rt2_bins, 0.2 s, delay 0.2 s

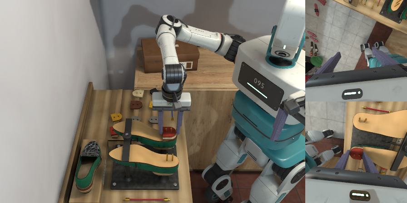R 463 -88 1024, 0 0 -100, 87 -50 0, 52. L 323 301 1219, 0 0 -100, 0 -100 0, 128. Camera 908 566 1857, -37 -65 -66, -87 49 0

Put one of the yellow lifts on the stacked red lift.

0 128 128 128 128 128 128 136 128 128 128 128 128 128 0
